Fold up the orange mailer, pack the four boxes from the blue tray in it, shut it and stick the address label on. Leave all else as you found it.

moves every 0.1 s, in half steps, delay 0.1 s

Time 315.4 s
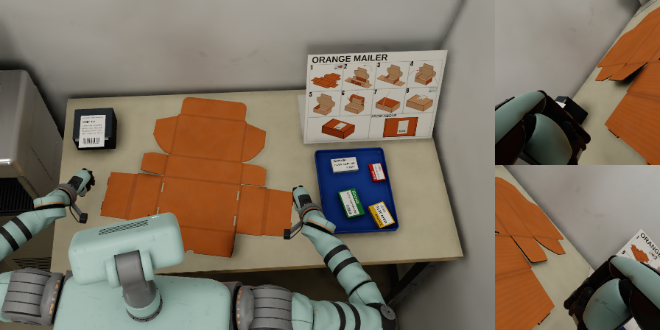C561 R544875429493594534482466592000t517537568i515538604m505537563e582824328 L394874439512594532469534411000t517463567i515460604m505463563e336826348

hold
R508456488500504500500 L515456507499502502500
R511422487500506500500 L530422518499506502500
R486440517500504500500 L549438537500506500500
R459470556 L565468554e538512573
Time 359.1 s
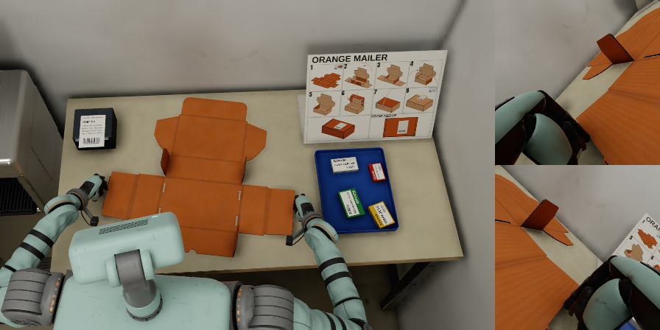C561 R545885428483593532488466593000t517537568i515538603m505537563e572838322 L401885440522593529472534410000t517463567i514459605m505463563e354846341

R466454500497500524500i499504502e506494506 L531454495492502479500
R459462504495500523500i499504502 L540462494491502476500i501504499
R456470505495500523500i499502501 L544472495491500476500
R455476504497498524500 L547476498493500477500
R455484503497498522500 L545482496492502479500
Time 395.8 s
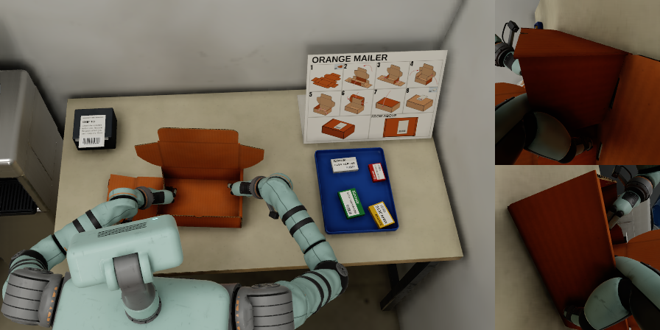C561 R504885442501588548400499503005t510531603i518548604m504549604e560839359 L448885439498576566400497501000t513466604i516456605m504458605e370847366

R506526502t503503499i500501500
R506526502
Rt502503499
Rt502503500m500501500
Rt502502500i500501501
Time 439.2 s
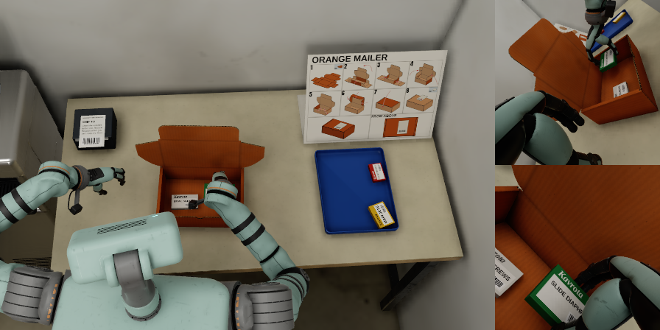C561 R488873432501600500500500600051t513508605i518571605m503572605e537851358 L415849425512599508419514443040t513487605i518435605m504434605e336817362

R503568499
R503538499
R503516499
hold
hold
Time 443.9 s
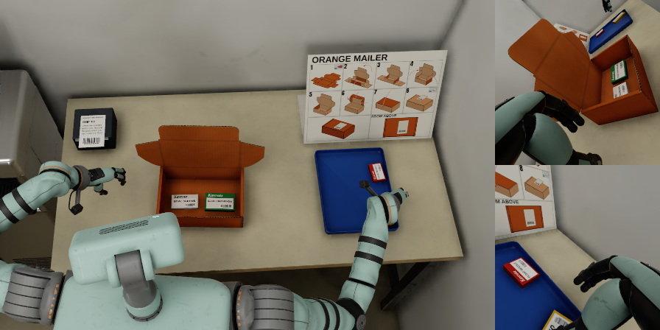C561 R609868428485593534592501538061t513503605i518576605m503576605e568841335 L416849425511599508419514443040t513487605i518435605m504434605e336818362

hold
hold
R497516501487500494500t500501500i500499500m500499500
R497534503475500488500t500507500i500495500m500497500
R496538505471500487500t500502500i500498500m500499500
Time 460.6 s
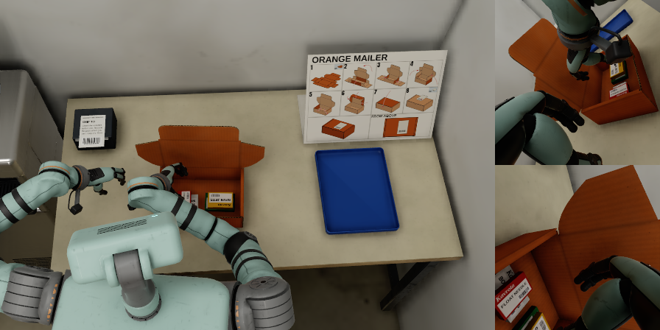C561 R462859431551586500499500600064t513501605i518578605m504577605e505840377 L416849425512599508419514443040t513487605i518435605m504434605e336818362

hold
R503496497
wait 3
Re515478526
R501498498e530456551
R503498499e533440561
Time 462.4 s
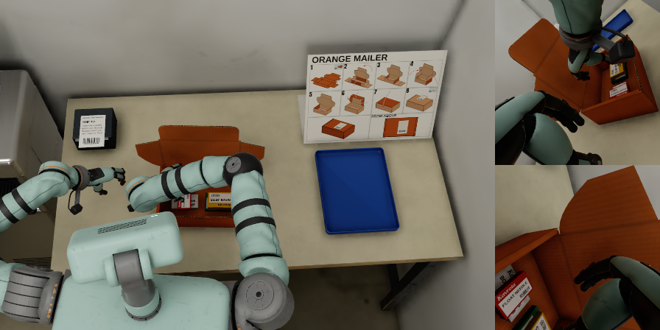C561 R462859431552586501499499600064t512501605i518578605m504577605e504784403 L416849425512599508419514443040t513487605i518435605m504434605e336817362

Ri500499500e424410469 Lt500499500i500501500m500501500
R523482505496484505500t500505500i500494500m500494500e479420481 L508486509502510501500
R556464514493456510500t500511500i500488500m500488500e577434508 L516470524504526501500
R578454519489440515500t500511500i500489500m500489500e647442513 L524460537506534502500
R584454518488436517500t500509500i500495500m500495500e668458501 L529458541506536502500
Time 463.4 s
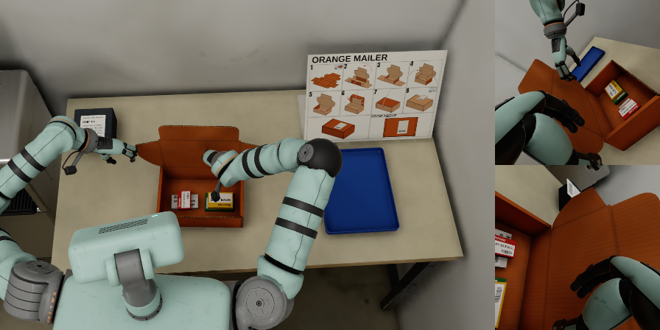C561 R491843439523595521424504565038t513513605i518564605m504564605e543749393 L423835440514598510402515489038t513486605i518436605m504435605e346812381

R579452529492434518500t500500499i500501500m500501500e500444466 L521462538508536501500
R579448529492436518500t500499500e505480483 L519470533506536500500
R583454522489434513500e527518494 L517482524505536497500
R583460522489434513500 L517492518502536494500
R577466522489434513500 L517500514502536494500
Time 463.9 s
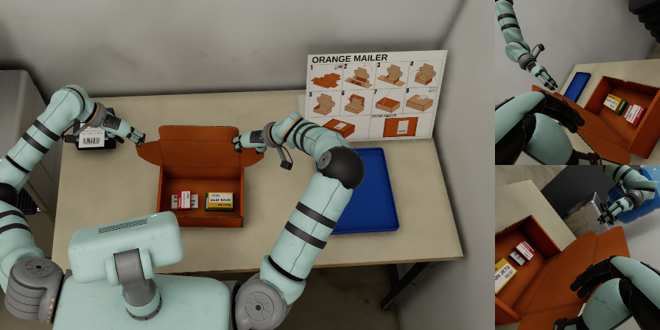C561 R511831446494598519401492508038t512514604i518564605m504565605e552742384 L429828449519598509405517525038t513486605i518436605m504435605e359807394

R550482522491434514500 L515508511502536492500
R516502522496436513500 L513512511501536492500
R491516520498438514500 L512514508501534492500
R480522517498440514500 L513512506501532492500
R479522512500452513500 L509508505500526494500
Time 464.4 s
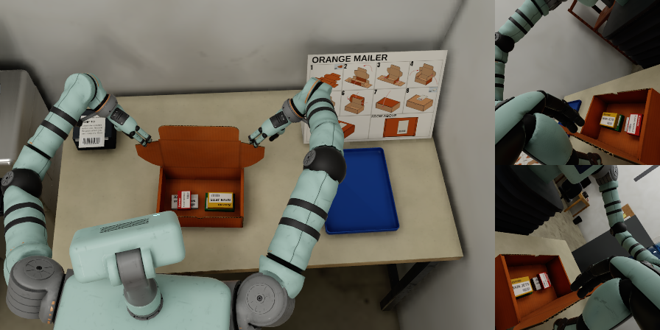C561 R518829452474596503416479450038t512514605i518564605m504565605e547762395 L433831452529596501420524556038t513486605i518436605m504435605e372805402

R484514503502476507500 L504502501501514498500
R493506496501494503500
R499500491
R499498491500500500500
hold
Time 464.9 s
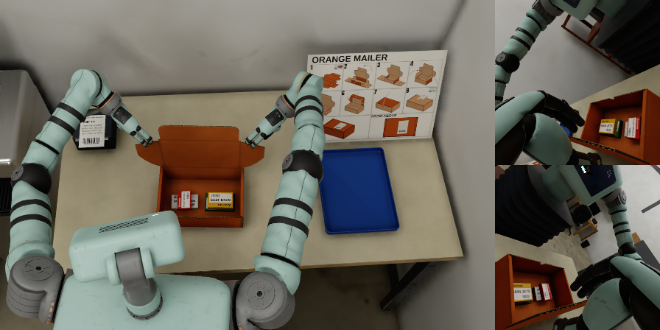C561 R516831453469595498426475437038t512514605i518564605m504565605e537777401 L434832453531595498426525563038t513486605i518436605m504435605e378804404

L501498498
R498506493 L503504497
R495520490 L506520494
R491528489e503522499 L509530492500498500500
R490528491501506498500e514518496 L511530493499494502500
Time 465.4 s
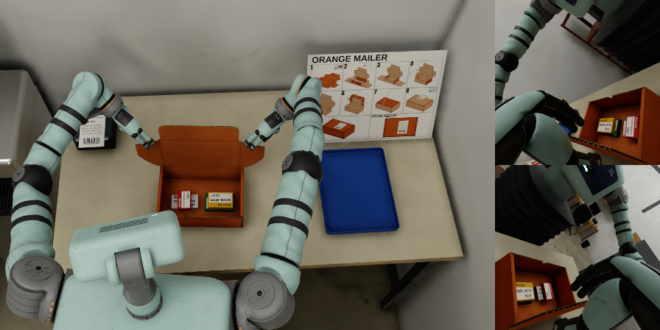C561 R515835453469595498426475437038t512514605i518564605m504565605e537778401 L435835453531595498426525563038t513486605i518436605m504435605e378805404

R492522491501516498500e528500492 L510520495499486502500
R494508492500526500500e540482486 L506508494500474500500
R495498490498536499500 L503498490500462500500
R495494484500546500500 L502498486498454499500
R494494479499552502500 L504498482499450497500
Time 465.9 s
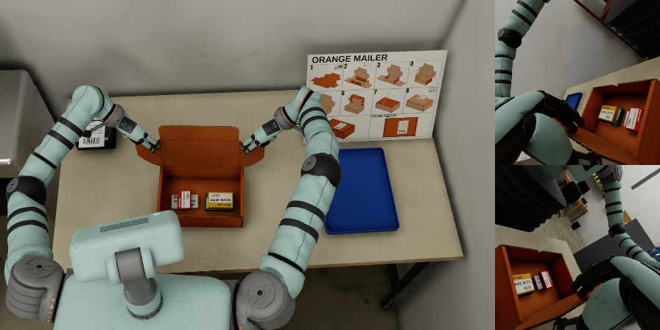C561 R513840452471595504414475456038t512514605i518564605m504565605e547775397 L437840452529596505413524543038t512486605i518436605m504435605e373812400

R494494479499554504500 L504498480499448496500
R494496479501556504500 L507498479499446496500t501500500
R490496478501556504500 L509498480499444496500m499501500
R488496477498558506500t503502500 L510498480500442494500t503499500e468526461
R485496481498560506500t503503500m499500500 L515498480500440494500e480528464
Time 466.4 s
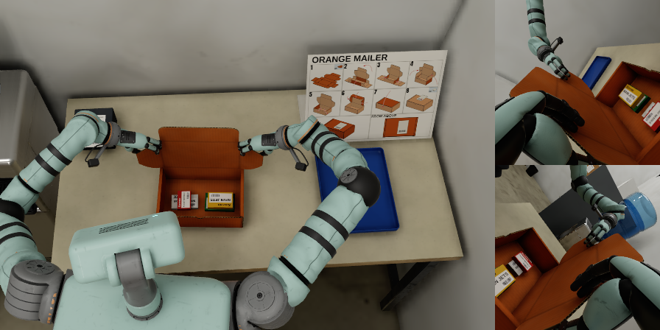C561 R511839447474595519404472505040t510512605i518564605m504565605e565764384 L439840447525595518404527494039t510487604i518436605m504435605e359819388

R483496482499562508500t504503500 L517498480500438494500t504498500e493530470
R482498484501562509500t504504500m499499500 L520500483501438492500e508538475
R479498487501560509500 L521500486503440490500t504497500m499500501e528552477
R478500489504560508500m499499500 L522500490505440491500t504497500e549564478
R480500491505560506500t504505500 L523500493504438493500t504497500m500499500
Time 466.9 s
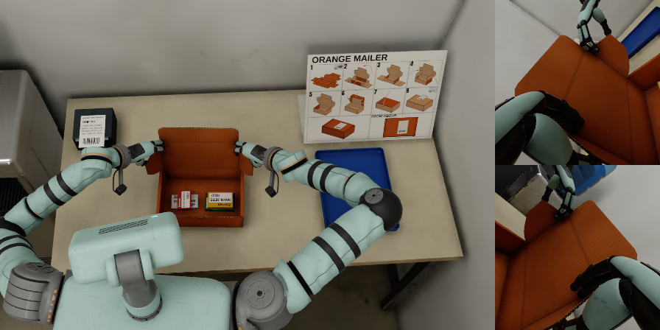C561 R506839443482593531425466557039t512512605i518564605m503565605e575767374 L444840443518593532425534444039t512487604i518436605m503436606e359829380

R481500494506560506500 L523500495506440494500m501499500
R478500497511558506500 L522500497508442494500t503498500
R477500499513554504500m500499500 L521502498511446499500m500499500
R479498502514548502500t502502499 L519502500510452501500
R482498503513540500500m500499499 L517500499510458503500
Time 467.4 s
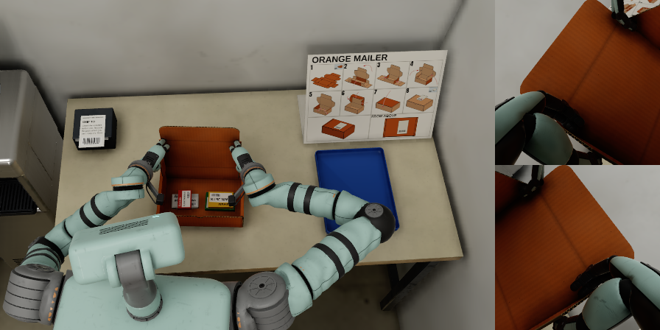C561 R501840442497590543465458584037t513516605i518564605m503565606e577786374 L449840443503590544465542416037t513485604i518436605m504436606e380845374

R485498501509528499500t502501499 L513500500508470502500
R492498499504514499500t502500500m500499499 L507500498503486503500t502500500m500500499
R501500498501490498500 L497500497499510504500
R513500498493450496500 L482500496492550506500e409468523
R524498497486418491500t501500500 L470498495485582508500t502501500e354434537
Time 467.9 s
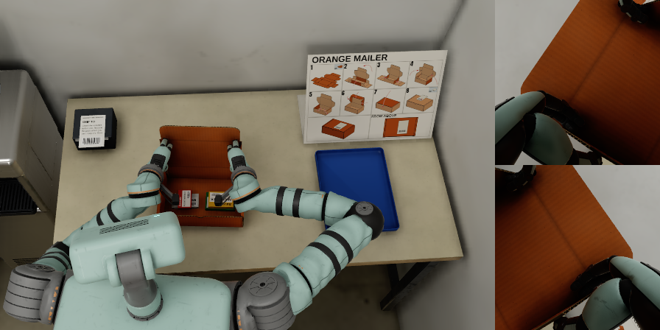C561 R500840443502589546471456585036t514515604i518564605m503565605e573794378 L451840443498588547471544415037t514485604i518436605m504435605e390849372

R528494498488404490500t500499501 L465496497486596510500t501501500m500500501
R529492503493402489500m500500501 L464496501490598512500
R531488508497412491500e458388533 L465492506493588508500t499500500
R534482513498426493500 L465484512496574507500e447408529
R526478504498446493500t499500500 L475472507499552504500t498500500e476442522
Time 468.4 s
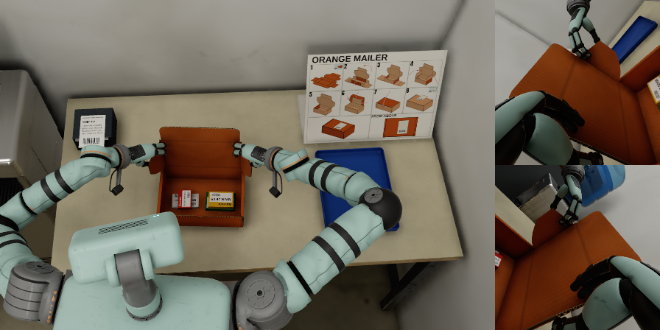C561 R507839443478592531413467537038t514514605i518564605m503564606e575767374 L443840443521593530412531463038t514486604i518436605m504435606e356824382

R518468495499468496500 L486464498500532500500t499500500e489464515
R511458491499484497500 L492458493500516500500
R507458490 L493458489
R504472493 L496472492
hold
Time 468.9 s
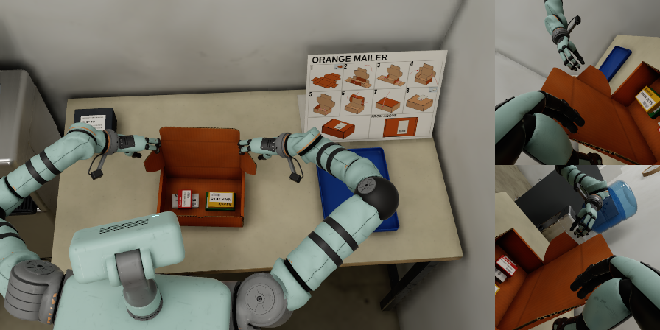C561 R511831442474593525406469517038t513514605i518564605m503564606e571757375 L440831442526593525406530482038t513486604i518436605m504435606e351813385

hold
L500498500
hold
hold
L499494496
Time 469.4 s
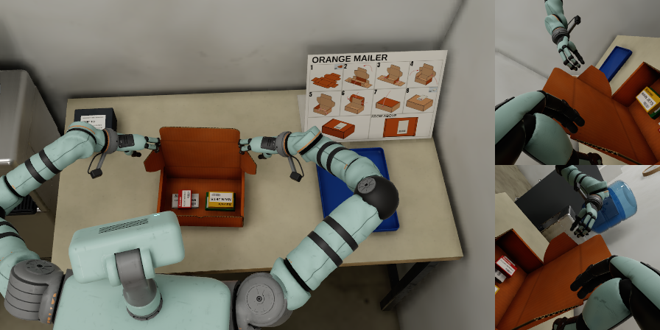C561 R511830442474593524406469517038t513514605i518564605m503564606e571756375 L440831443525593525406530482038t513486604i518436605m504435606e351812385

R497496497 L499494496
hold
R498496499
hold
hold
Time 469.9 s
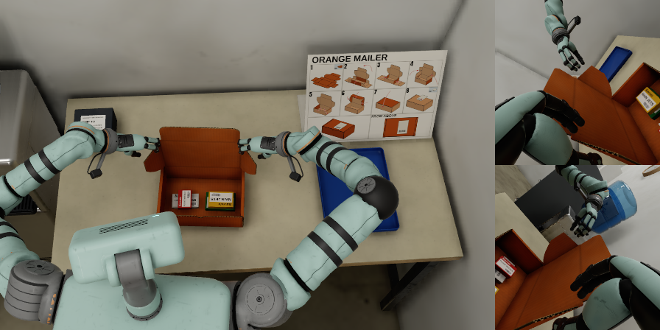C561 R511830442474593524406469517038t513514605i518564605m503564606e571756375 L440830442525593525406530482038t513486604i518436605m504435606e351812385

R497478484492524506500t500496500i500504500m500504500 L496494499496494501500t500505500i500495500m500495500
R494462473483548514500t500490500i500510500m500510500 L491492501491486501500t500510500i500489500m500490500
R487458469484558516500t500485500i500515500m500515500 L489490501489482501500t500513500i500487500m500487500
R476460471490560518500t500483500i500517500m500517500 L489490501490482499500
R462466475499558516500t500484498m500516499 L491492503489484501500
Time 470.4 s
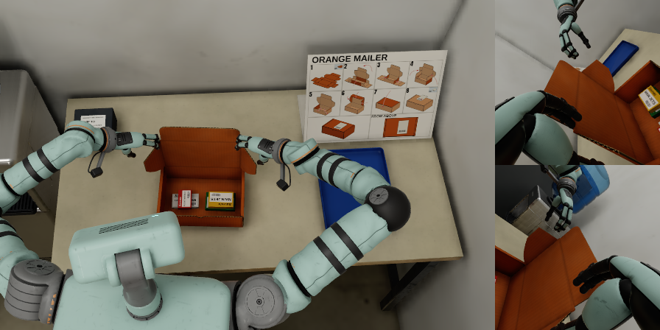C561 R508823437474593525422464551062t513502605i518577606m503577606e575752367 L438829443523595521409528471060t513496605i518424606m503424606e350810386

R452472480506558514500i500508498 L491492503487484500500
R445474489515560513500e510564522 L492492506487484500500
R437474499521560513500e476554564 L493494510487484500500
R429478517525558512500 L492500518485482500500
R427482538527558508500 L495506530483482501500
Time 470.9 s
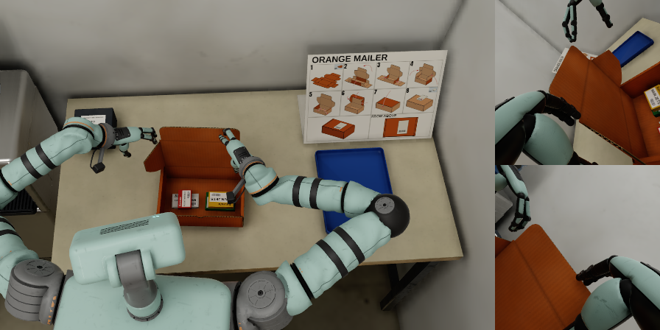C561 R494816436481586547466450580081t513490603i518585605m503590605e578765370 L436828445520597512415524453066t513500604i518422605m503421606e349806387

R426486561527556507500 L502514540483486501500
R432490569528548505500e377564597 L507516544485490500500
R457496543518530502500 L506510527
R484496512 L503500505
hold
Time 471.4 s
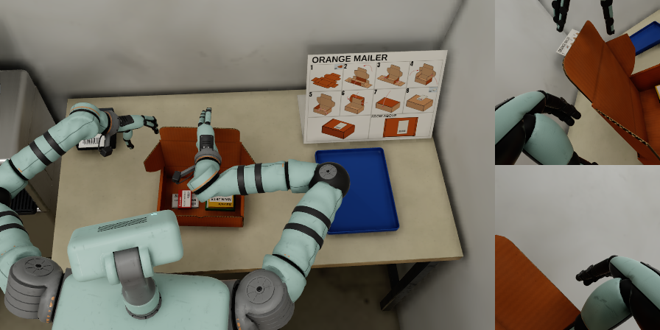C561 R479814450500575566501434575081t513489603i518585605m503590605e553780395 L436833454519598502420517443066t513500604i518422605m503421606e355806392

hold
hold
hold
R499500504 L501500503
R501500504 L501500503
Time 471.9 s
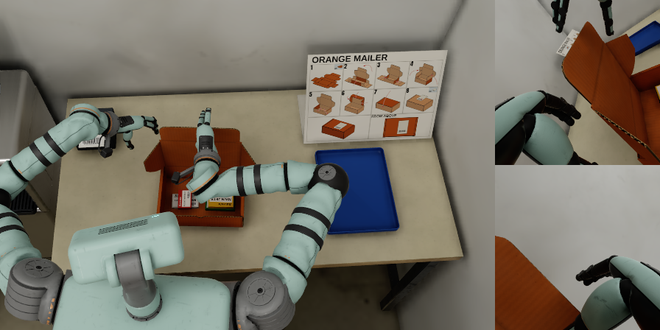C561 R479814450500575567501433575081t513489603i518585605m503590605e552780395 L436832454519598503420517443066t513500604i518422605m503421606e355806392

hold
hold
hold
L501496498
hold
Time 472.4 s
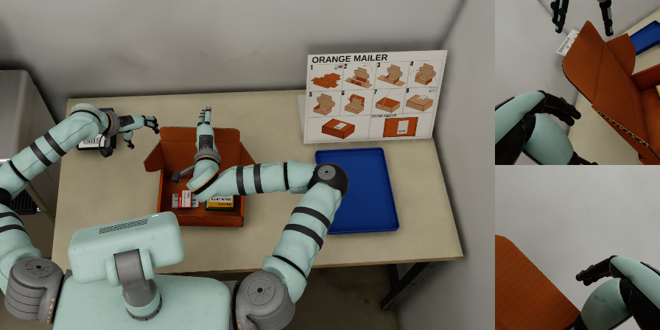C561 R479814450500575567500433575081t513489603i518585605m503590605e552780395 L436832454519598503420517443066t513500604i518422605m503421606e356806392

hold
hold
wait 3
Re500512500
R499498497e508556494
Re509600486
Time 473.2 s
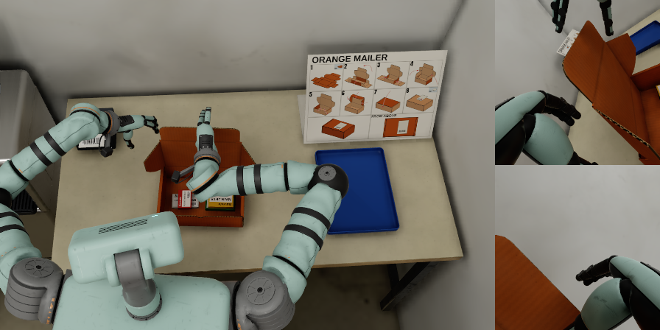C561 R479814450500575567500433575081t513489603i518585605m503590605e552781395 L436832454519598503420517443066t513500604i518422605m503421606e356806392

Re503618478
Re494622473
Re481620467
Re468616461
Re455612456
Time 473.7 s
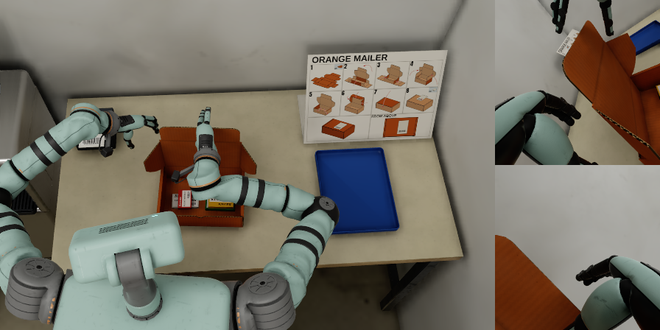C561 R479814450500575566500434575081t513489603i518585605m503590605e551811389 L436832454519598503420517443066t513500604i518422605m503421606e356806392

Re444606453
Re434596452
R503498499e445566462
Re474528481
hold
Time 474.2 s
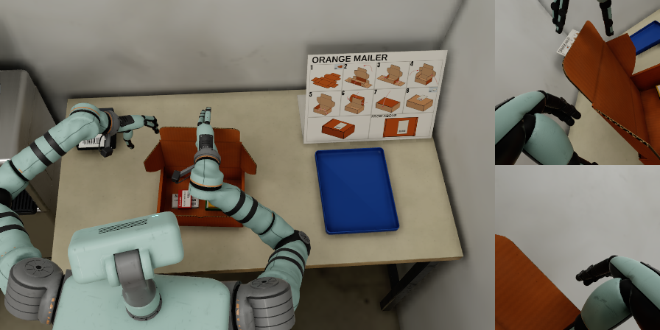C561 R479814450500575566500434575081t513489603i518585605m503590605e537837377 L436832454519598503420517443066t513500604i518422605m503421606e356806392

hold
hold
R501496496 Le506512500
Le520540498
Le533562494
Le542568492
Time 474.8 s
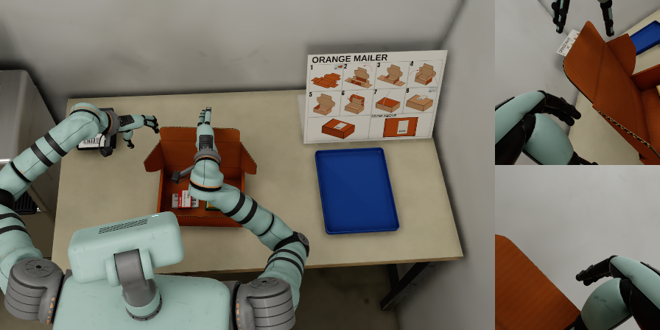C561 R479814450500575567500433575081t513489603i518585605m503590605e536838377 L436832454519598503420517443066t513500604i518422605m503421606e357810392

Le549564492
Le555562492
Le544542495
hold
hold
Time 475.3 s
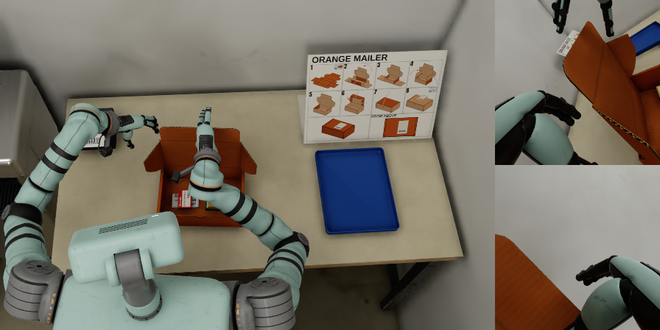C561 R479814450500575567500433575081t513489603i518585605m503590605e536838377 L436832454520598502420517443066t513500604i518422605m503421606e369826389

hold
hold
hold
R502520526502502501500
R503544549
R502550540503500499500
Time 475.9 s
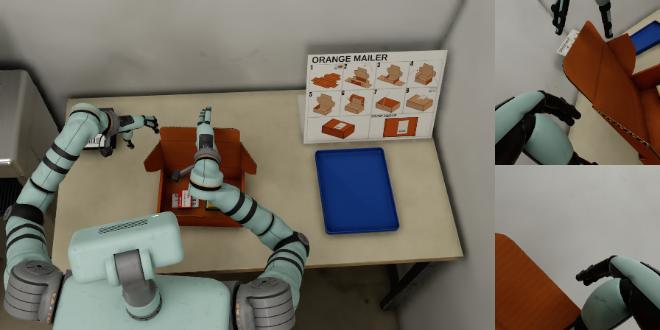C561 R479816453501574567501433574081t513489603i518585605m503590605e536837377 L436832454519598503420517443066t513500604i518422605m503421606e369826390

R501548523e514498496
R501538509506500500500e515502492
R500524500512500502500
R501510490523500501500
R502500482532500500500
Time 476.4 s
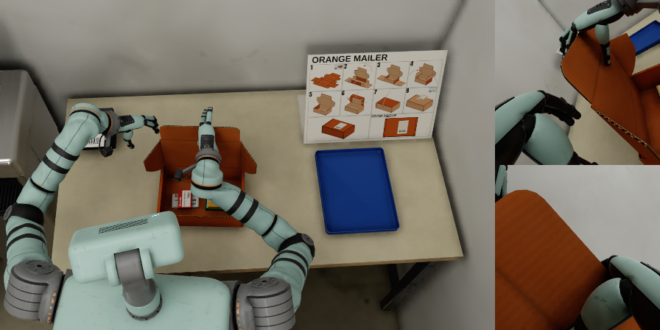C561 R480828459501571571501429571081t513489603i518585605m503590605e540838375 L436832454519598503420517443066t513500604i518422605m503421606e369826390

R500500479536500499500i500505498
R501504477538500499500
R500512473532498500500t500502501i500506498e514512475
R501520471521498498500t500503501e512512476
R501530471506500500500t500504501e506514475
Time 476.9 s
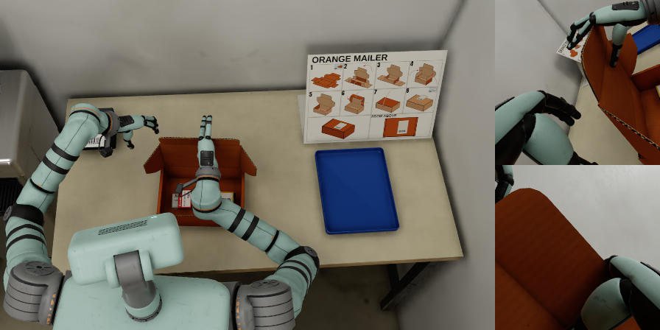C561 R479827453501547589501411547081t512487602i518589604m503590605e543842368 L436832454519598503420517443066t513500604i518422605m503421606e369826390

R500540473496500501500t500502501
R502544475492500499500t500499500
R502544473494502498500i500498501
R502542480509502499500i500497501
R502540488523500499500
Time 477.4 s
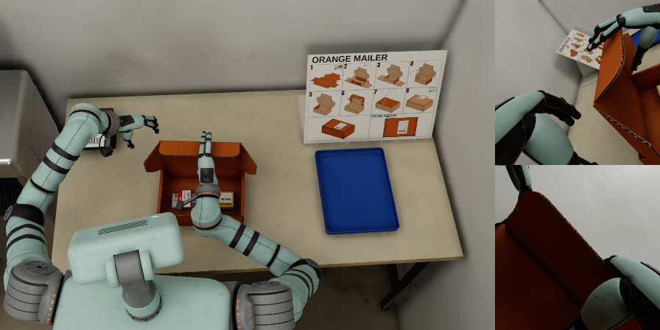C561 R479836445501549587501413549081t513489603i518592603m503590605e544846361 L436833455519598502420517443066t513500604i518422605m503421606e369826390

R503534499532500500500i500498501e495504496
R501528509534500498500
R500524513532500500500
R501518511525500500500i500497501
R501500496502500501500i500495502m501496501
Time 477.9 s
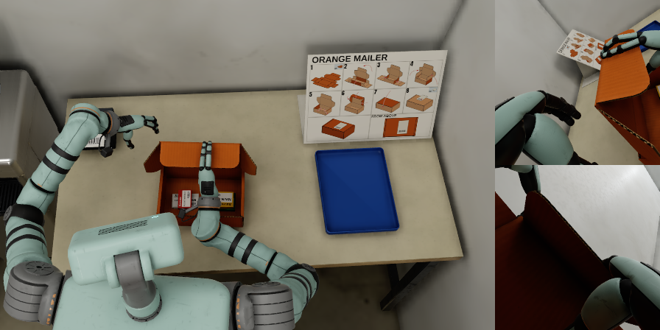C561 R479844446501524597500403524081t513489603i518593603m503593604e542848359 L436832454519598503420517443066t513500604i518422605m503421606e369826390

R501480484475500500500i500493503m501495502
R501462484464502501500m501494502
R501450490464500501500i500494502m500496501
R501444496473500500500i500497501m499500500e506490514
R500446500481500500500i500499500
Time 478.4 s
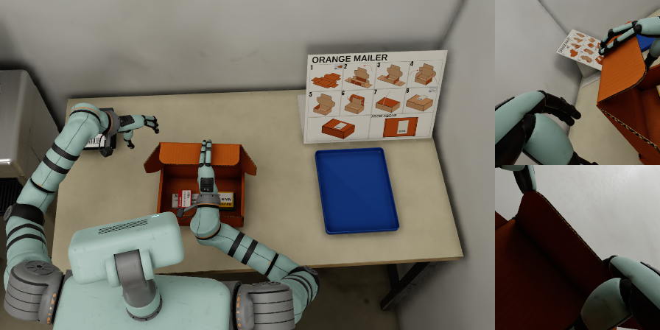C561 R480839444501541591501409541081t513489603i518587605m504588606e544848357 L436832454519598503420517443066t513500604i518422605m503421606e369826390

R500464500489500501500i500502499
Ri500503499
Ri500503499m500501500
hold
Ri500501500
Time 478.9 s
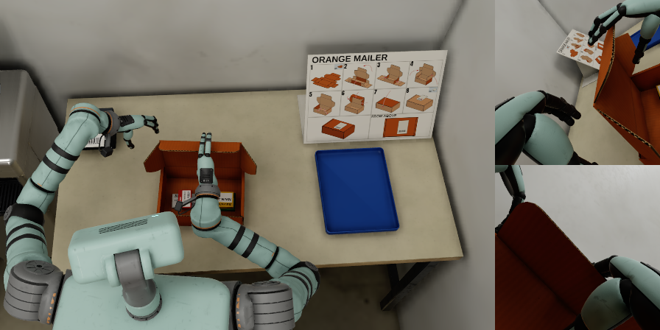C561 R479832444501550587501413550081t513489603i518588604m503589606e543847360 L436832454519598503420517443066t513500604i518422605m503421606e369826390

hold
R501496496
R502494494
hold
hold
R501498498
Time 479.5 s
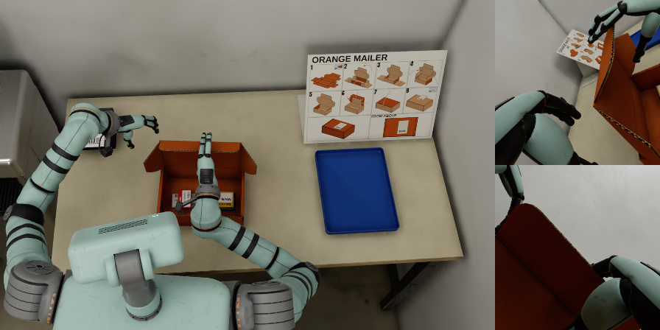C561 R480831443501549587501413549081t513489603i518589604m503590606e544847360 L436832454519598503420517443066t513500604i518422605m503421606e369826390

hold
R518486489490498499500t500505501i500495501m500494499 L503498499499500497500
R551464472471496499500t500511501i500489501m500489499 L505502497495500494500
R581460469456492499500t500506502i500496501m500497500e564472491 L506502495494500494500
R602478484449486496500t500511502i500494501m500496501e594446496 L506502495494500492500
R605492500447478494500t500502500i500499500m500499500e609416499 L508504496494500492500
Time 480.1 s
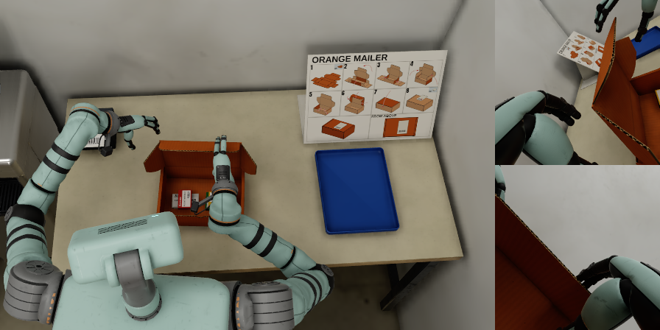C561 R492827438498569572497428569073t513497605i518582606m503583605e552844358 L437833454523597499420518442066t513500604i518422605m503421606e370827389

R594496509449472490500t500505500i500496500m500496500e612390504 L508504496494500492500
R578498512451466489500t500509500i500494500m500496500 L505504497494502492500
R567498513452462487500t500497499i500501499m500498500 L503504497494502492500
R557498518456460488500t500498500i500501500 L503502497494500492500
R547502525461456492500t500495499i500503500e517424524 L503504497494500492500
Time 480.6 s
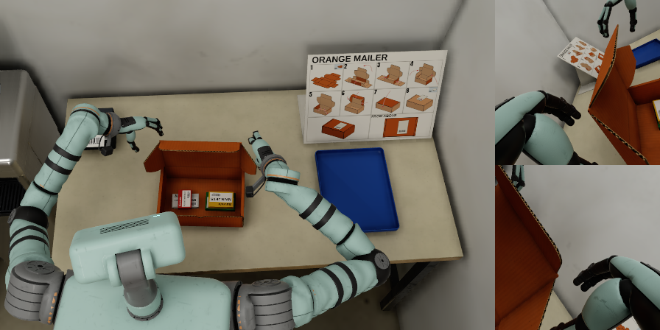C561 R515828441492595532466468588061t513503605i518577606m503578605e579815358 L439835454531595493421521442066t513500604i518422605m503421606e371829389

R525506533470450497500i500501500 L503504497494500492500
R497510541482444503500 L503504497494500492500
R478516543488446513500 L503504497494500492500
R467522538486452523500 L503504497492502491500
R463528524481466534500 L504504495492502491500
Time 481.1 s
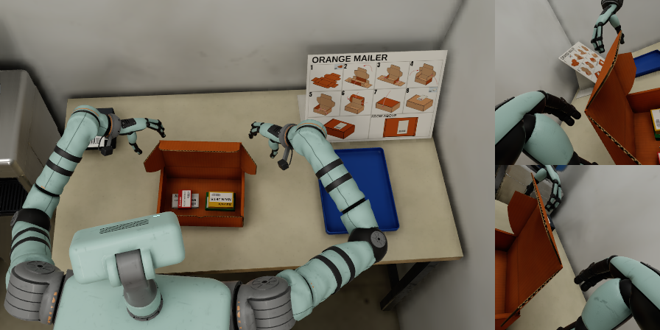C561 R517832450481598504428483567065t513500605i518579606m503578605e577806369 L441837453538592487423524441066t513500604i518422605m503421606e372830388

R465532506475482540500 L504504495494500492500
R474524496477492533500 L504500495496500492500
R489510494488498517500
hold
R499496496
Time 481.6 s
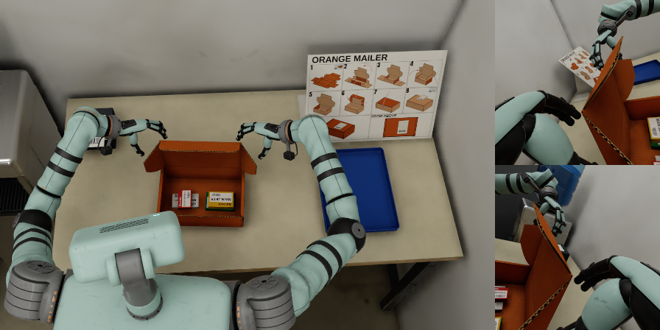C561 R510838452456589485425474561065t513500605i518579606m503578605e567814376 L442838452543589483424526440066t513500604i518422605m503421606e373832387

hold
hold
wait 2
L499496496
L497496495
hold
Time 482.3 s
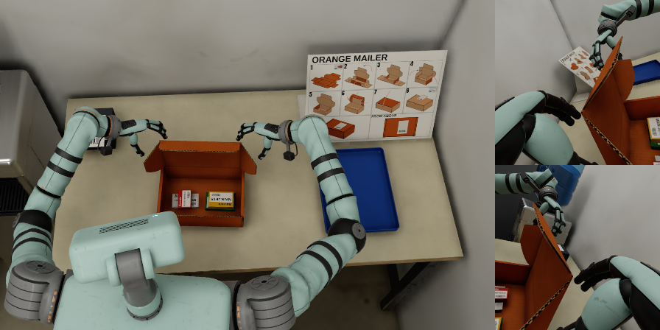C561 R510837452457589485425474561065t513500605i518579606m503578605e567814376 L442838452543589483424526440066t513500604i518422605m503421606e373832387

hold
hold
R495500488499508504500 L504498487499492497500
R491500476498518508500 L507500477496484492500
R490500474494526511500 L508502475495476490500
R488502479491530514500 L509502480493470487500e505536464
